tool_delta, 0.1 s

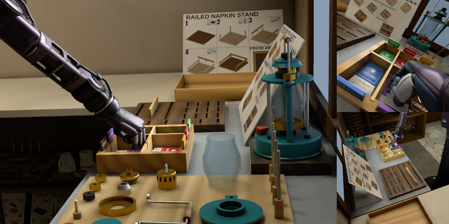R -112 417 1344, -1 96 30, 99 5 -11, 0, tips 18 37 68, 14 40 104, 5 37 62, -9 34 56, -19 32 50. Base. Camera 1263, -1 24 97, 100 6 0

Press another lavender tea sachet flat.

R500499501500500500500t500500500i500499500m500500500r500500500l500500500 B500500500
